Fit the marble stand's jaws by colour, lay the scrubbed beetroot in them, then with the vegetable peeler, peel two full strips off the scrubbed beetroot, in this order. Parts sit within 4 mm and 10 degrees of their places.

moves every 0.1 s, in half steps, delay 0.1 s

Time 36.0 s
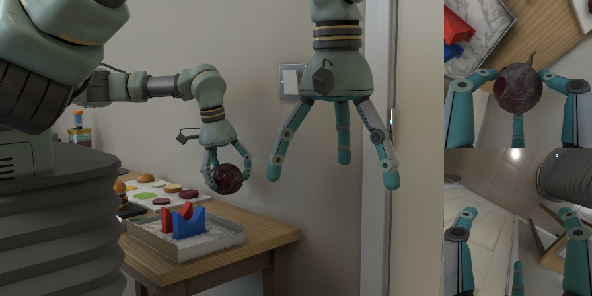C510 R538532400500600500439500579142t500418647i571541647m429541647e514446338 L500565533519598508468498595077t500546646i541478646m459477647e419508541

L428478418502540481500
L425480412502540481500
L425480410504540481500
L427482414504540481500
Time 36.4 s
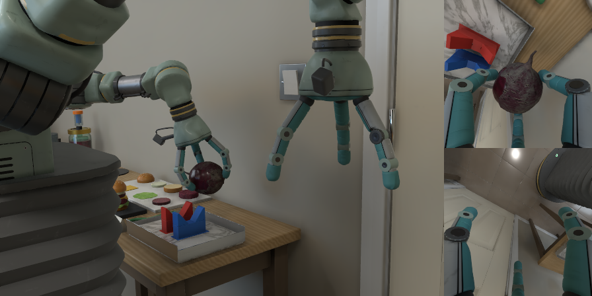C510 R538532400500600500439500579142t500418647i571541647m429541647e514446339 L488562518532595504491499600077t500546646i541478646m459477647e405510545

L436488424502538483500
L448498442501532485500
L461508455502524489500
L475512471501514494500m518507496
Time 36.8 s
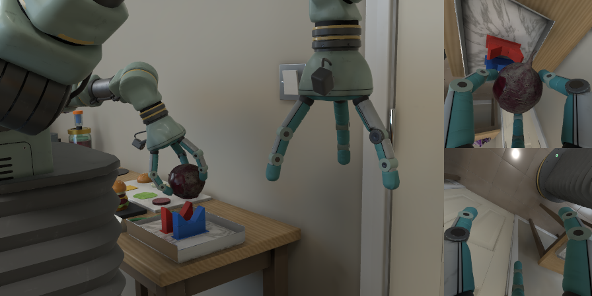C510 R538532400500600500439500579142t500418647i571541647m429541647e514446339 L480561508541591499509497600077t500546646i541478646m459477647e398512547

hold
L494502493
hold
hold
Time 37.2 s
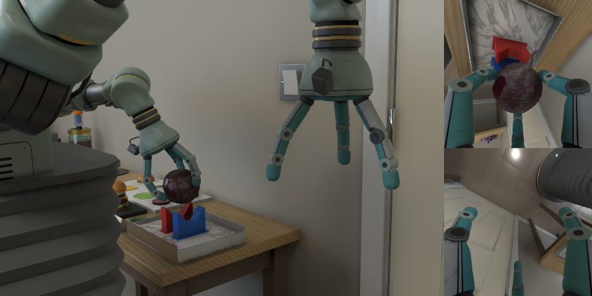C510 R538532400500600500439500579142t500418647i571541647m429541647e514446339 L477563505542591497513497599077t500546646i541478646m460476646e395514547

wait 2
L498504498
L500512498
L500522498
L500524498
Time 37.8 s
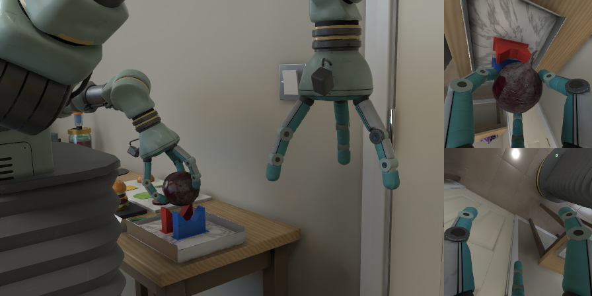C510 R538532400500600500439500579142t500418647i571541647m429541647e514446339 L477564505542591497513497599077t500546646i541478646m460476646e395515547

L498524500
L496520499
L498512500
hold
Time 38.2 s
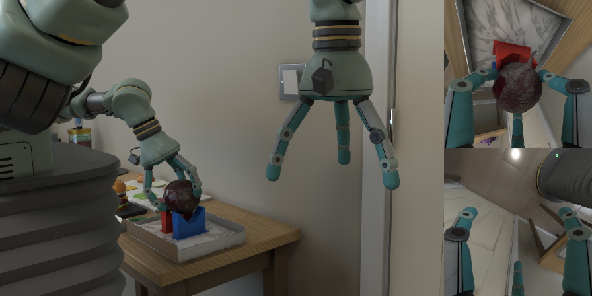C510 R538532400500600500439500579142t500418647i571541647m429541647e514446339 L478569505542591497513497599077t500546646i541478646m460476646e395518546

hold
Li481509497m517508497
hold
L498502498t501488498
Lt501495501i488505500m510505500
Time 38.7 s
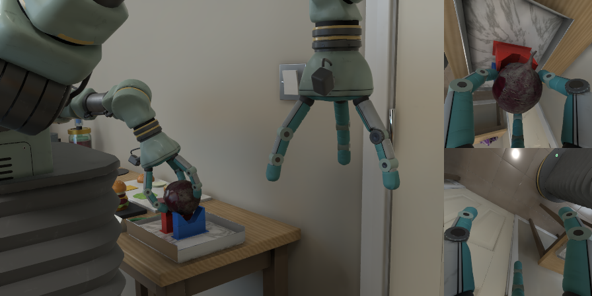C510 R538532400500600500439500579142t500418647i571541647m429541647e514446339 L478569505542591497513497599077t500546646i541477646m460476646e395518546

Lt501510504i503497504m495497504
Lt500525503i516490503m484491503
L498500500t500533499i529483499m472484499
Lt500523497m476487497
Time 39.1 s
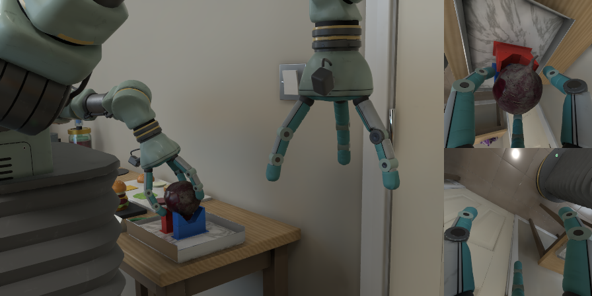C510 R538532400500600500439500579142t500418647i571541647m429541647e514446339 L478570505542591497513497599104t500563650i550471650m449470650e395519546

Lt500512497i515491496m485492496
Lt500505499m494497498
hold
Lt500503499i501499500
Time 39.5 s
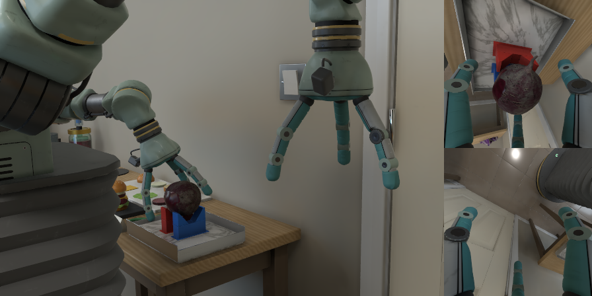C510 R538532400500600500439500579142t500418647i571541647m429541647e514446339 L478570505542591497513497599142t500582647i570459646m429459647e395519546

L498494498t500494500i496502500m504502500
L498478498t500487500i489506500m511506500
L498456498i490506500m510506500
L498422500t500491500i490506500m509505500
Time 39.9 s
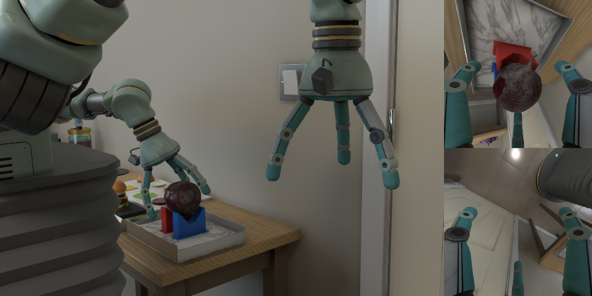C510 R538532400500600500439500579142t500418647i571541647m429541647e514446339 L477567505542591497513497599126t500571647i561464647m438464647e395517546

L498396500t500494500i490506500m509506500
L497376503t500495500i490506500m509506500e510424508
L494374508t500495500i490506500m509505500e504420507
L490396519502510502500t500494500i490506500m509505500
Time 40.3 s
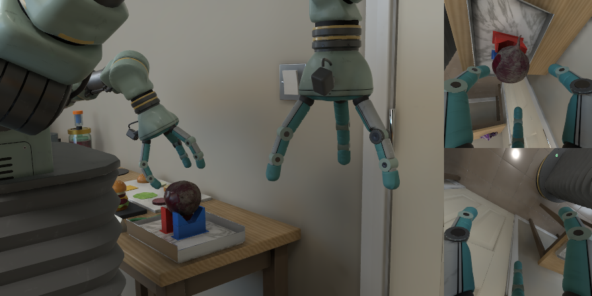C510 R538532400500600500439500579142t500418647i571541647m429541647e514446339 L477548506542591497513497599104t500564647i550471647m449471647e396506548

L486430530505520505500t500492500i490506500m510505500
L486464536508532508500t500492500i490506498m510506500
L486486536508538510500t500491500i490506494m510506497
L485500534509542512500t500492499i490506490m510506492
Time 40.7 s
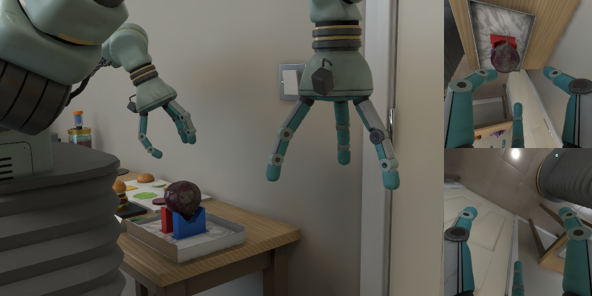C510 R538532400500600500439500579142t500418647i571541647m429541647e514446339 L475539511538592495529494596079t500554647i537479644m460477646e393498548

L483506535511542512500t500492499i490506488m510506488
L482512539511542512500t500489496i496502494m509505489
L481516541511542512500t500488492i497502496m504502494
L481520541511544512500t500488489m502501497
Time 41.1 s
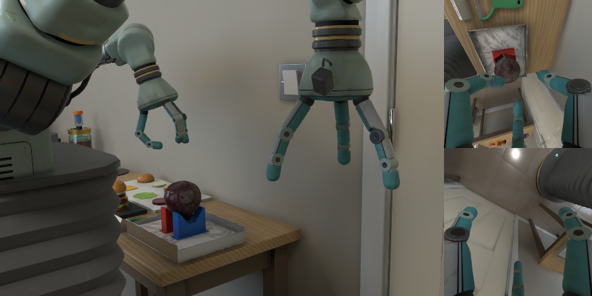C510 R538532400500600500439500579142t500418647i571541647m429541647e514446339 L473541516531595492549491587056t500543644i528484634m472484634e391497549

L481522543511544512500t500491492
L477528552511544512500t500492499i493504496m508505496
L473534561511542512500t500503504i500500499m500500499
L470540568511542512500t500501499i501499500m499499500
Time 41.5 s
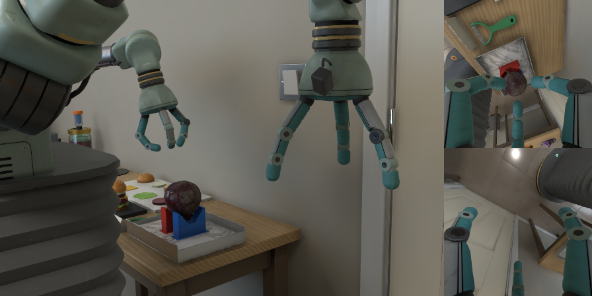C510 R538532400500600500439500579142t500418647i571541647m429541647e514446339 L470546525521597491570491571042t500531637i525486631m476486631e390496549

L469546571511544512500t500500495
L472552566511544512500m498499501
L474560559511544512500
L479568546511544512500
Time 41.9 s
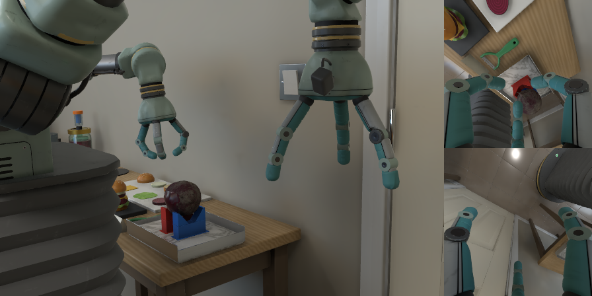C510 R538532400500600500439500579142t500418647i571541647m429541647e514446339 L465554537512599493586493550047t500532633i527484632m473484632e387496549

L485574532511542512500
L490578519511542512500
L494578510510538510500
L497566505508532508500
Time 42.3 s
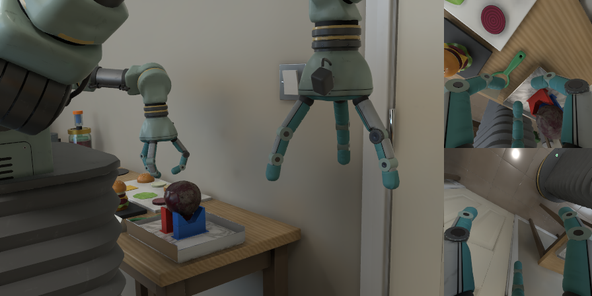C510 R538532400500600500439500579142t500418647i571541647m429541647e514446339 L462567542504600497596497526047t500532633i527484632m473484632e389499549

L498552500505524505500
L500528498
L497512497502506502500
L498500498
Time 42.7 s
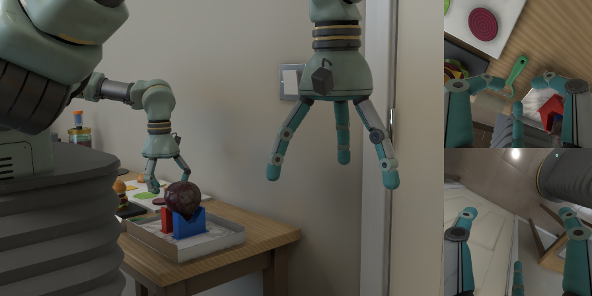C510 R538532400500600500439500579142t500418647i571541647m429541647e514446339 L462576543500600499599500513047t500532633i527484632m473484632e393503548

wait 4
L500496498
hold
hold
L500520498
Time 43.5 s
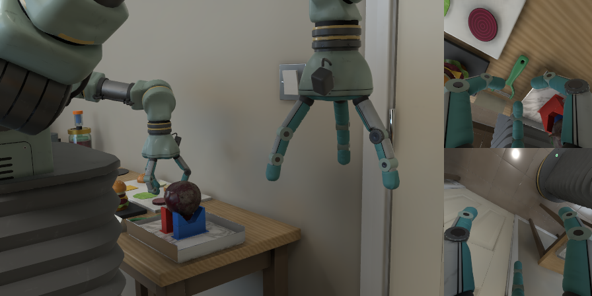C510 R538532400500600500439500579142t500418647i571541647m429541647e514446339 L462576543500600500599500513047t500532633i527484632m473484632e393503548

L500542498
L500570498
L500580498
L498578498
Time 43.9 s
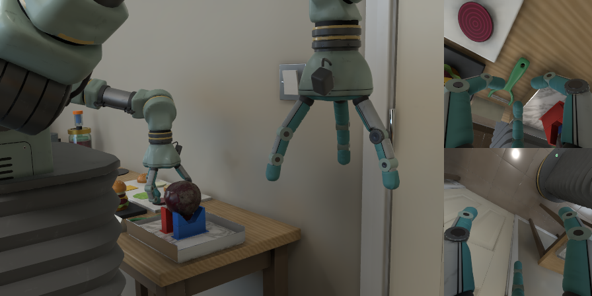C510 R538532400500600500439500579142t500418647i571541647m429541647e514446339 L462584543500600500599500513047t500532633i527484632m473484632e394506548

L498566498
L498540498
L498518498
hold
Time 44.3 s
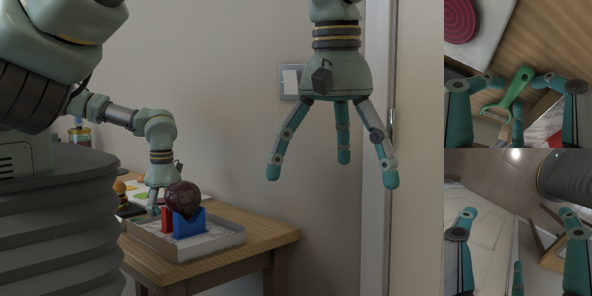C510 R538532400500600500439500579142t500418647i571541647m429541647e514446339 L462595543500600500599500513047t500531633i527484632m473484632e395513547

Lt500497500i497502500m503502500
Lt500489500i490506500m510506500
Lm510506500
Lt500495500i494503500m509505500
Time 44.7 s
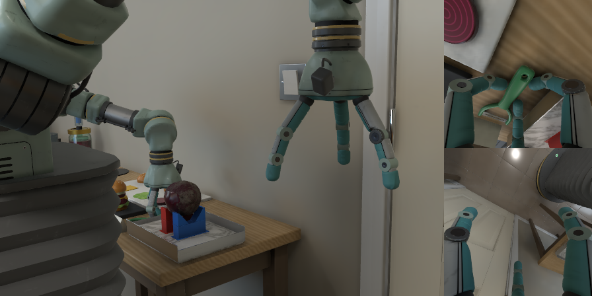C510 R538532400500600500439500579142t500418647i571541647m429541647e514446339 L462595543500600500599500513034t500525633i522487633m478487633e395513547

Lt500497500i501499500m505502500
Lt500497499
hold
Li499501499m502500499
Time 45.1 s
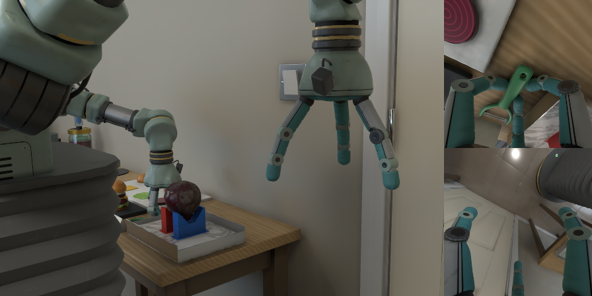C510 R538532400500600500439500579142t500418647i571541647m429541647e514446339 L462595542500600500599500513030t500521633i523486633m482490633e395513547

Lt500498498i494504497m506503497
Lt500495497i490506495m510505494
Lt500493496i486508493m513506492
Lt500493496i487507493
Lm510503495
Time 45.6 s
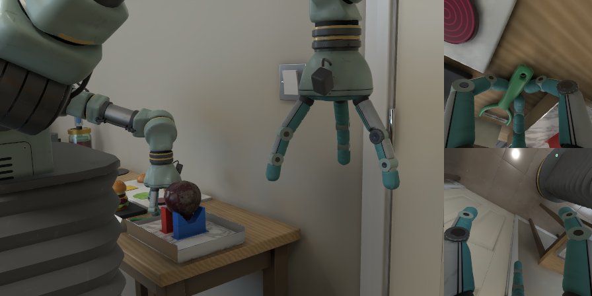C510 R538532400500600500439500579142t500418647i571541647m429541647e514446339 L462595543500600500599500513023t500519631i522488632m486495630e395513547

Li487507493
hold
hold
L500478498
L500454498
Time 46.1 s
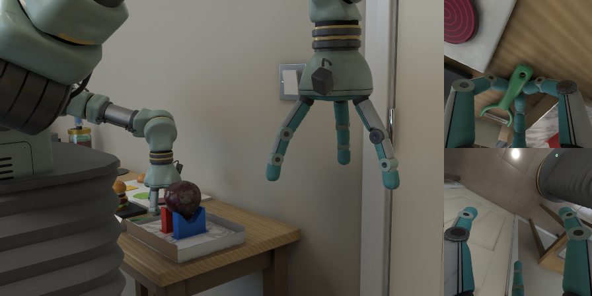C510 R538532400500600500439500579142t500418647i571541647m429541647e514446339 L462595543500600500599500513021t500517630i522488632m487497630e395513547

L505420493i487508493
L510400488500502498500
L513404485495508489500
L511424485491516477500
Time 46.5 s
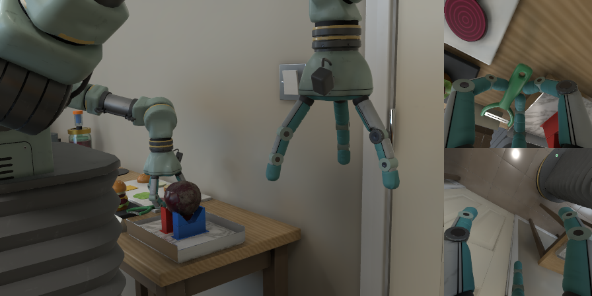C510 R538532400500600500439500579142t500418647i571541647m429541647e514446339 L463584542500600500599500513021t500517630i522488633m488497630e395508548

L509448486485522471500m508500496
L509458486484526467500
L509462486484526465500
L511462483484526465500m507499496
